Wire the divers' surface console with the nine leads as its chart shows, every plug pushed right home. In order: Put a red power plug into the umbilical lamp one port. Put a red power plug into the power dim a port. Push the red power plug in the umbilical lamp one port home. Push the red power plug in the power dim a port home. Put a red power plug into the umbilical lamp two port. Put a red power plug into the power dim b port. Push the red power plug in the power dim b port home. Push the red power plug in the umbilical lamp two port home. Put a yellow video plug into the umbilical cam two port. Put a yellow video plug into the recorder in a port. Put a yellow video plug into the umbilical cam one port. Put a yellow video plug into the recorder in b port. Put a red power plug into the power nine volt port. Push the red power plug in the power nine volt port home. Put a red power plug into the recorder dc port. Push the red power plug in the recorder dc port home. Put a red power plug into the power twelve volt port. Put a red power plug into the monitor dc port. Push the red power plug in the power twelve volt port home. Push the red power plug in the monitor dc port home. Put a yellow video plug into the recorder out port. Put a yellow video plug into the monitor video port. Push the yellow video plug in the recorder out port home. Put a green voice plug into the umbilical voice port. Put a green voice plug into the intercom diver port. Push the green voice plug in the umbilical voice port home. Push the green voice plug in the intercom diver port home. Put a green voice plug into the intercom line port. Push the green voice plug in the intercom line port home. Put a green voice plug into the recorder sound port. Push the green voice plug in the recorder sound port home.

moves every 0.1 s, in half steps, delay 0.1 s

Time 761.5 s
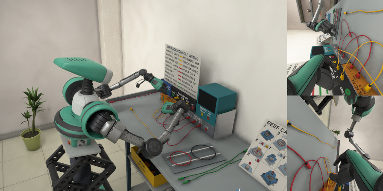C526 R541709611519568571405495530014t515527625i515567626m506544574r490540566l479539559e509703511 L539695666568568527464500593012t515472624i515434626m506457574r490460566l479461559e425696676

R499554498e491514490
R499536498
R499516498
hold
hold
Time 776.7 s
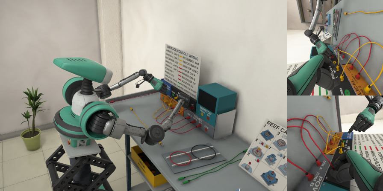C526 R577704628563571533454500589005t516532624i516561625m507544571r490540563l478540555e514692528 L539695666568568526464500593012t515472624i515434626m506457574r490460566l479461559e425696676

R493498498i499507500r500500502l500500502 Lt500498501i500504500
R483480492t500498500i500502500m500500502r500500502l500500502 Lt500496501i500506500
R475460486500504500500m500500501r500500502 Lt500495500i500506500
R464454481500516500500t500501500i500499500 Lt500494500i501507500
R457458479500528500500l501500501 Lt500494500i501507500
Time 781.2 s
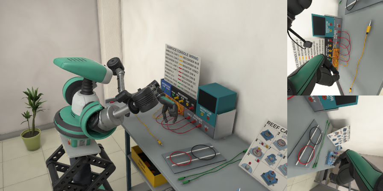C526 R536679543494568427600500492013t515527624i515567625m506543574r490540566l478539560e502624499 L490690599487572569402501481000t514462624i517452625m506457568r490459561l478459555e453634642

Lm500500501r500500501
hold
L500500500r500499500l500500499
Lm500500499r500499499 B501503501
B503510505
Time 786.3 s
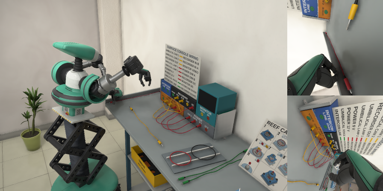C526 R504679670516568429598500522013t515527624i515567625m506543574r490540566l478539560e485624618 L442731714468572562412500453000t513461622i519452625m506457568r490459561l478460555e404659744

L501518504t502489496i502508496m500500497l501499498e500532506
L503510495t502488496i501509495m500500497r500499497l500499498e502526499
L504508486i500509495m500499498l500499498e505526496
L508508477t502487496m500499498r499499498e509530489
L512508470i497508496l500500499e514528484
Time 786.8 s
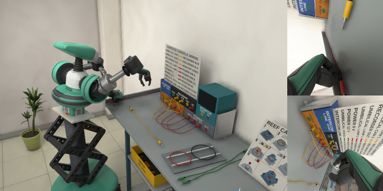C526 R504679671516568429598500522013t515527624i515567625m506543574r490540566l478539560e485625618 L443734713468572562412501453000t512458622i523456623m506456564r490458557l478458551e405666743

L515508465t504490498i497505498e518518474
L516506462i498504498e520508469
L516504460i500505497e522502467
L514502463498500501500e521500465
L514494469t507492498i500507497e515492473
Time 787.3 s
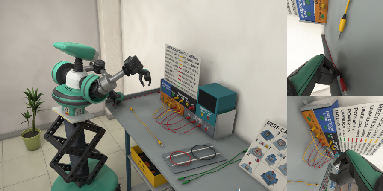C526 R504679671516568429598500522013t515527624i515567625m506543574r490540566l478539560e485625618 L447734705468572562412501453000t510452621i521458622m506455563r490457556l478458551e410668736

L509484479i498504499e510484483
L506464498e500470500
L502446516t505493498i498508496e490460515
L503444524t506492498i500510495e483458521
L502454522
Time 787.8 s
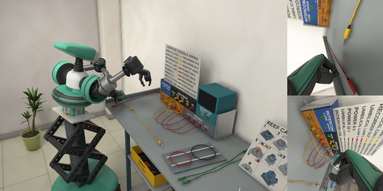C526 R504679671516568429598500522013t515527624i515567625m506543574r490540566l478539560e485625618 L449726704468572561412500453000t508452622i518457623m506455563r490457556l478458551e409660736

L502472514t507505503i498492503
Li499491503m500501504r500501504l501501503
Lt506505502m500501507r500502506l501502505
Lm500501508r500502507l501502506
L500500500i500494502m500500506r500501505l500501505
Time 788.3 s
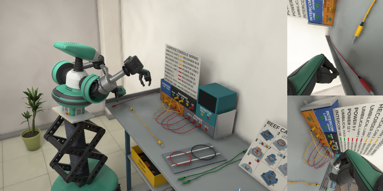C526 R504679671516568429598500522013t515527624i515567625m506543574r490540566l478539560e485624618 L449721706467572561412500453000t508454623i518455624m506456568r490459561l479460555e408658738

hold
Lt505504501m500500502r500500502
Li500494502l501500501
Lm500500501
L500500500i500494502
Lt504503501i501495502
hold
Lt504502501i501496502m500500499l500500499
Li501497501m500500498r500500498
Lt503503501i501496502m500500498l500500498
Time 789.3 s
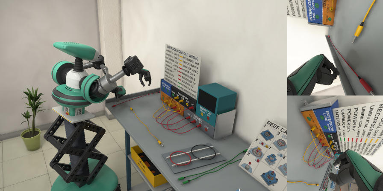C526 R504679671516568429598500522013t515527624i515567625m506543574r490540566l478539560e485624618 L450721706467572561412500453000t509454621i520454624m506456573r490459565l479461559e408658738

hold
hold
R485504506500506500500e492490517 L500476500500502500500t503501500i501497501m500500499r500500499
R470508513499514498500e484478538 L498450507502504499500m500500498r500500498l500499499e488464510
R452510522499522498500e473470558 L487440535502508499500m500500498r500499498l500499498e467460536
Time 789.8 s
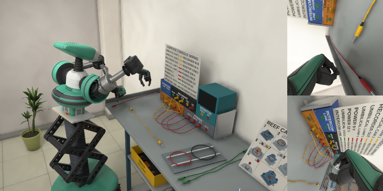C526 R502680671514568428598500519013t515527624i515567625m506543574r490540566l478539560e483622622 L450718706468572561411500454000t509454621i521454624m506456571r490460563l478461557e407655739

R441512527499528498500e466468570 L475446567502508499500m500500498e443468564
R436516531499530498500e463472575 L467456590502510499500l501500499
R436514531499532498500e462478571 L468462599502510499500t502502501m500500499r500500499
R435516527499532498500e463484567 L468468599502508499500
R436518524500530500500e464490562 L470470598502508499500
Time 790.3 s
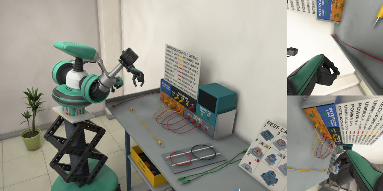C526 R486684678496567426600498493013t515527624i515567625m506543574r490540566l478539560e473616641 L443706726474571565408501462000t509454621i521454624m506456569r490459561l479460555e386647757

R437516526500530500500e462492558 L471470597502508499500
R437516526499532498500e464498556 L471476596502508499500
R437516526499532498500e465502552 L475480594502508499500
R437516526500530500500e466504549 L478484591504508499500
R437516526500530500500e467506545 L479488589504508499500
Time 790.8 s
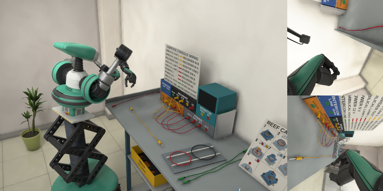C526 R468688685476567430594497465013t515527624i515567625m506543574r490540566l478539560e464615655 L436700752479571568405502469000t509454621i521454624m506456569r490459561l479460555e358645768

R437516526501530498500e470508542 L479492587502508499500
R436518524499530498500e474512539 L476496584502508499500
R436518524500532500500 L473498580502508499500
R440526523500530500500e497526532 L467502574502506499500
R446536522500528500500e514536529 L465502568501506498500
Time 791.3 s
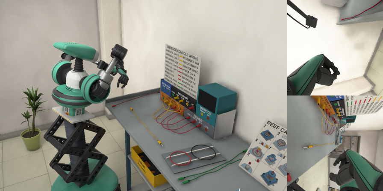C526 R451693692459568439580495440013t515527624i515567625m506543574r490540566l478539560e458619665 L430698775485569570403503476000t509454621i521454624m506456569r490459561l479460555e335651769

R457548516500522500500e530548525 L468504563501506498500
R470556511500516500500e539556520 L469504561502506499500
R485558504e538556516 L469508561500506500500i501497501
R494556502500504500500e533552514 L472506562500506500500
R498558501e530552510 L472506562502506499500
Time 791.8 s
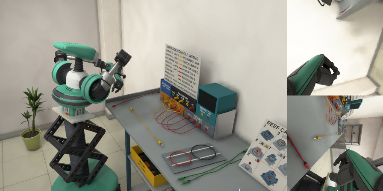C526 R442707696451568445571495429013t515527624i515567625m506543574r490540566l478539560e466633671 L422700792489569571402504481000t510454621i521453624m506456569r490459561l479460555e319657766

R500556500502500499500e526550509 L474506561502506499500i500498501
R500550500e517540508 L476506557502506499500
R500538500 L480502547
R499522498 L487502527
hold
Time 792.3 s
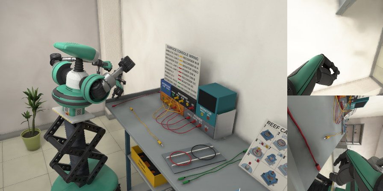C526 R442720696450568446570495429013t515527624i515567625m506543574r490540566l478539560e470642674 L416701806493568573401505485000t510454621i521452625m506456569r490459561l479460555e311661763

R501500498 L500498500
hold
R500500500
Lt502501500
R498508501i500501500
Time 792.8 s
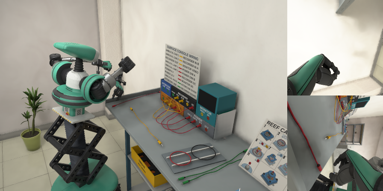C526 R442720696451568446570495429013t515527624i515567625m506543574r490540566l478539560e470642674 L416701807493568573401505485000t510454621i521452625m506456569r490459561l479460555e311661763

R500526500t500505499i500496499m500500499r500500499l501500499e511530503 Le500498500
R500542500t500502500i500499500m500500501r500501500l501500500e514544506 Lt502500501
R500552500m500500501r500501500
R498552501t500505499i500496499m500500499r500500499l500501499
R498546499t500499500i500501500m500500499r500499500l500501500
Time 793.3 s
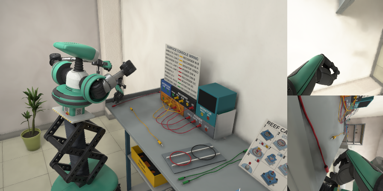C526 R442731696450568446570495429009t515530624i516565625m506543574r490541566l479539559e471651676 L416701807493568573401505485000t510454621i522452625m506456569r490459561l479460555e311661763

R498534501t500503499i500497499
R500524500t500497501i499501501m500500501r500500501l500500501
R502514499t501501500i499500500
Rt503505499i501496499m500500498r500501498l500500498
Rt504509498i502492498m500500497r500500497
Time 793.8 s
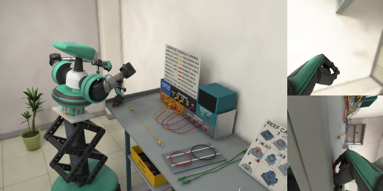C526 R441735696450568446570495429006t512532623i515563624m506543573r490540566l479540559e471654677 L416701807493568573401505485000t510454621i522452625m506456569r490459561l479460555e311661763

R499510498m500500497r500500497l501500497 Li499500500
Rm500500497r500500497
Ri501493498m500500497r500500497l501500498
R497506497t503502500i501495499m500500497r500500497l500500498
R495500491t502500501i500497500m500500497r500500497l500500498
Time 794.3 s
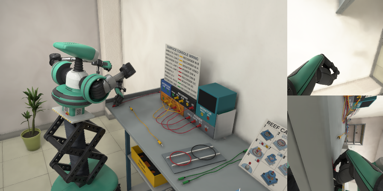C526 R441735696451568445570494429001t513537622i515562624m506543568r490540561l479540555e471654677 L416701807493568573401505485000t510454621i521452625m506456569r490459561l479460555e311661763

R493500491t502499501i500498500m500500497r500501498l500501498
R494504493t502498500i500501500m500501499
R497508497t502499500i500500501m500500501r499501501l500500501 Li501500500
Rt502499501m500500503r499500502
Rt503504500i501496500r500500502l500499502
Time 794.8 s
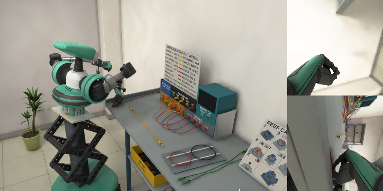C526 R441735695451568446570494429002t513535623i515562625m507544567r490541560l479540555e471654676 L416701807493568573401505485000t510454621i521452625m506456569r490459561l479460555e311661763

Rt503510497i502491497m500500501r500501500
Rt503515495i502486495m500501498r500501498l500501498
Rt503513495m500500497l501501498
Rt503513496i502485495m500500497r500501497l501501498
Rm500500497l500501498
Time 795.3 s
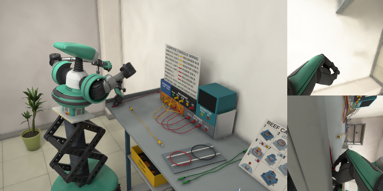C526 R441735695451568446570494429000t513538623i515561625m507544566r490542559l479541553e471654676 L416701807493568573401505485000t510454621i522452625m506456569r490459561l479460555e311661763

Rr500501498
hold
hold
R498496499t504513495i503484494m500501499r500501499l500500499 Lt502502501i500499501
R501482502501498502500 Lt502510501i499493502m500500502r500500502l500500502
R504464507501488502500t502511496i502487496 Lt501518502i498485502m500500505r500502503
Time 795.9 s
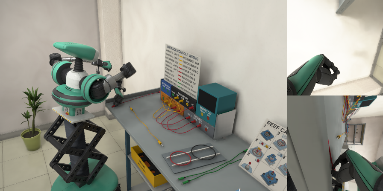C526 R441734695451568445571495429000t515538623i516560624m507545563r490543556l478542551e472653676 L416701807493568573401505485000t510457622i521450625m506456569r490459561l479460556e311661763

R507456510500476500500t501506498i501493498 Lt501518501i498481502m500500505r500502503
R505460509500468500500t500505499i500495499 Lt501511501r500500502l500500502
R503468510500466500500e491492505 Li499493498r500500502
R503474510501464502500t500506498e488492508 Lt502501500i499498498r500499502
R503478510501464502500t500507498i501493498e479478508 L500500500500502500500i498500499
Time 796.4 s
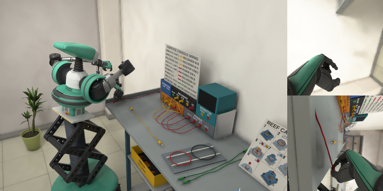C526 R443725698467568434587496451001t514537624i515561625m507545563r490543556l478542551e469649677 L416701807493568573401505485014t513474624i519433626m506456574r490460565l478460558e311661763

R502476508500464500500e473466508 Ll500501501
R502476506500464500500e473470508 Lt501499501i498500500
R502476506500464500500 L499500498l501501501
R502478508501464502500 Li499501500
R502478508501462502500 Lt501499500i499501499
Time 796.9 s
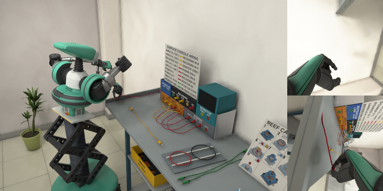C526 R445718699490568427598497483001t514537624i515561625m507545563r490543556l478542551e463641678 L416701807493568573401505486013t514473624i516433626m506456574r490460566l479461560e311661763

R502478506500464500500
R501476504500464500500 Lt501500500i499500500
R501476504500464500500
R500478506501464502500
R500478506499464502500e502486491
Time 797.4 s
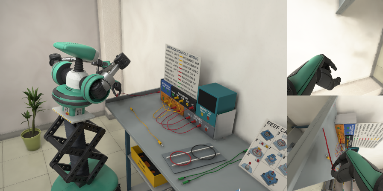C526 R446713701514568428599497516001t514537624i515561625m507545563r490543556l478542551e461635677 L416701807493568573401505486013t515473624i515433626m506456574r490460566l479461560e311661763

R501476504498464501500e507486488
R501476504500464500500e509488487
R499476504501464502500e510488485
R499476504499464502500e505480482
R501476504498464501500e492464479
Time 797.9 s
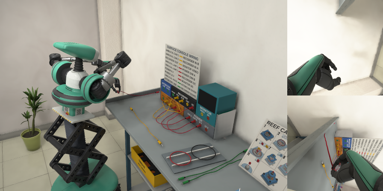C526 R447706703536568436588499548001t514537624i515561625m507545563r490543556l478542551e463632673 L416701807493568573401505486013t515473624i515433626m506456574r490460566l479461560e311661763

R501476502500464500500e485454475
R499476502500464500500e485448469
R501476502501464502500e495460466
R501476502499464502500e507470465
R502478501499466502500
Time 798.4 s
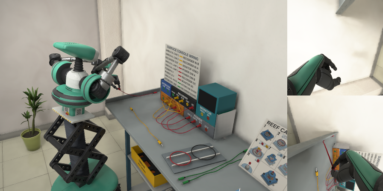C526 R448700704555568451567500575001t514537624i515561625m507545563r490543556l478542551e461621665 L416701807493568573401505486013t515473624i515433626m506456574r490460566l479461560e311661763

R503480503500472500500
R501484502500478500500
R500492500500488500500
R500498500500496500500
Rt499507498
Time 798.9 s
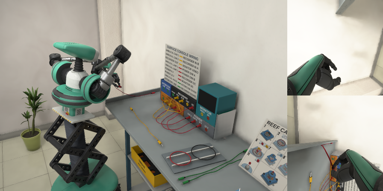C526 R448697705562568461553500585001t514537624i515561625m507545563r490543556l478542551e463618660 L416701806493568573401505486013t515473624i515433626m506456574r490460566l479461560e311661763

R500500500
hold
hold
hold
R501500498
hold
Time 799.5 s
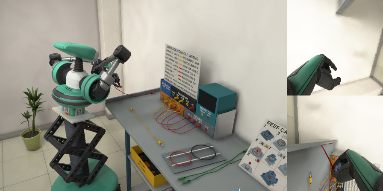C526 R448697705562568461553500585001t513537624i515561625m507545563r490543556l478542551e463618660 L416701807493568573401505486013t515473624i515433626m506456574r490460566l479461560e311661763

hold
hold
B500498499
B499493497
B497485494
B496477491
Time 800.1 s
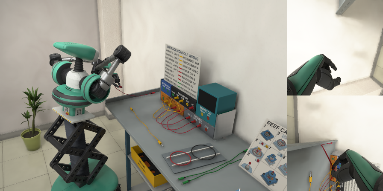C526 R449697703562568460554500584001t513537624i515561625m507545563r490543556l478542551e465618657 L418702805494568573401505487013t515473624i515433626m506456574r490460566l479461560e314661761

B494470488
B493464485
B492458483
B491452481
B490447479
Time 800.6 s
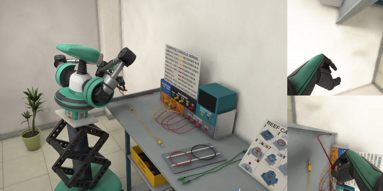C526 R463697684560568457558500581001t513537624i515561625m507545563r490543556l478542551e477618635 L436701787498568573400505492013t515473624i515433626m506456574r490460566l479461560e331661747

B489444477
B488441475
B488439474
B488439475
Rt502507497 B488439475
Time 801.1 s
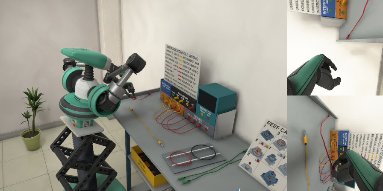C526 R483697649556568452565500576001t513537624i515561625m507545563r490543556l478542551e493618599 L466701755504568573400505501013t515473624i515433626m506456574r490460566l479461560e358661724

B488440475
B489442476
B489445478
B490449479
B491454481
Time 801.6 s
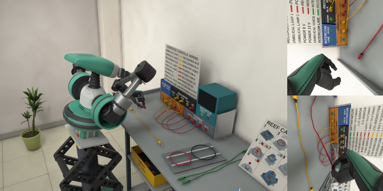C526 R500697613551568448572500570001t513537623i515561625m507545563r490543556l478542551e504618563 L492701720510568573401505510013t515473624i515433626m506456574r490460566l479461560e381661700

B493460483
B494466486
B495473489
B496480492
B498488495
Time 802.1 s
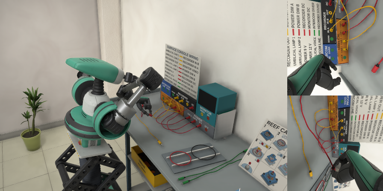C526 R508697591548568445575500566001t513537623i515561625m507545563r490543556l478542551e510618543 L506701698514568572401505515013t515473624i515433626m506456574r490460566l479461560e393661685

hold
hold
hold
hold
hold
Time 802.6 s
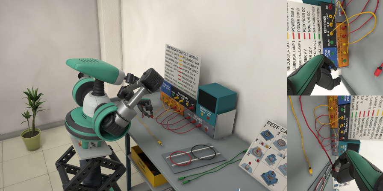C526 R509697589548568444576500566001t513537623i515561625m507545563r490543556l478542551e510618542 L507702696515568572401505515013t515473624i515433626m506456574r490460566l479461560e394661684

hold
hold
hold
L492516494500494500500
L485532485500490500500
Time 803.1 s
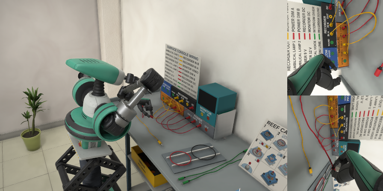C526 R509697589548568444576500566001t513537623i515561625m507545563r490543556l478542551e510618542 L507701696514568572401505515013t515473624i515433626m506456574r490460566l479461560e394661684

L480544481500486500500
L478550481500484500500
L478554479500484500500
L478552479500486500500
L480546481500486500500
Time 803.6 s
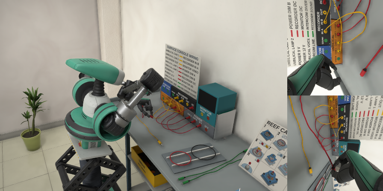C526 R509697589548568445576500566001t513537623i515561625m507545563r490543556l478542551e510618542 L501714691505568573400505502013t515473624i515433626m506456574r490460566l479461560e396664685

L484538486500488500500
L492522492
Rt500507498 L497506497500498500500
hold
hold
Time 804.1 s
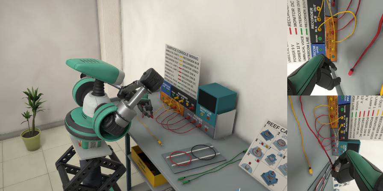C526 R509697589548568445576500566001t513537623i515561625m507545563r490543556l478542551e510618542 L498721688500568573400505495013t515473624i515433626m506456574r490460566l479461560e398665685

hold
L500500500
L500510500t500498500i500503499
L498526501t501492499i501509498m500500499r500500498l500499499
L498542501t500498499i500503499m500500501r500500499l500499500e511500503
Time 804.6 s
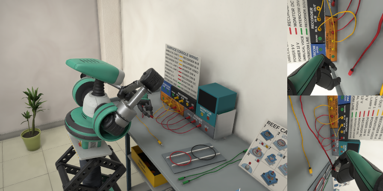C526 R509697589548568445576500566001t513537623i515561625m507545563r490543556l478542551e510618542 L498722688500568573400505495011t515471624i515435625m506456574r490460566l479461560e399665685

L499552502t501493498i501508498m500500499r500500498l500500499e515506502
L501550502t499503501i499496501m500500501r500500501l500500501
L500542500
L498534501e506518500
L500524500
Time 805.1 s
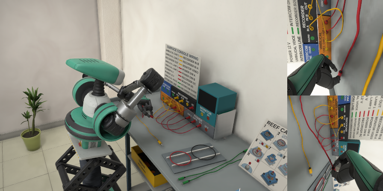C526 R509697589548568445576500566001t513537623i515561625m507545563r490543556l478542551e510618542 L498734689500568573400505495008t515470624i515437625m506456575r490460566l479461560e403668686

L500514500
L498510501t504501500
hold
Lt505501500
Lt506501501
L498510501t504496501i500504501
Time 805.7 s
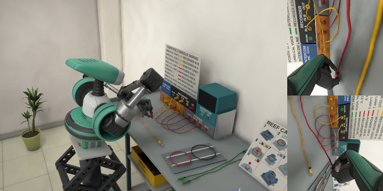C526 R509697589548568445576500566001t513537623i515561625m507545563r490543556l478542551e510618542 L498736689501568574400506495009t512471624i515436625m506456575r490460566l479461560e403669686

hold
Lt504494500i501506500
Lt503493499i501509499
Lt503493500i501509499
Li501510499
